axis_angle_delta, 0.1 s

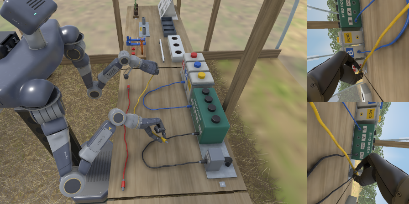R 514 -218 105, 55 -53 -64, 73 68 6, 3, tips 15 33 124, 17 58 125, 6 44 64, -10 41 57, -22 41 51. L 518 284 106, 51 58 -64, -77 63 -5, 4, tips 15 -32 124, 16 -57 125, 7 -45 63, -10 -42 56, -22 -42 51. Base. Camera 448 -692 845, 4 69 -72, 100 -5 0

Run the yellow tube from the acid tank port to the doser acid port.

right position: 2.7 2.0 0.3; rotation: 0.00 0.01 1.00 8.5; gripper: 0.0; thumb: 0.2 1.6 -0.5; index: 0.2 -1.5 -0.6; middle: 0.0 0.1 -0.1; ring: 0.0 0.1 -0.1; little: 0.0 0.0 0.0
left position: 2.6 -2.5 0.2; rotation: -0.02 -0.04 -1.00 9.0; gripper: 0.0; thumb: 0.2 -1.7 -0.6; index: 0.3 1.6 -0.7; middle: 0.0 0.1 0.0; ring: 0.0 0.0 0.0; little: 0.0 0.0 0.0
base: 0.0 0.0 0.0
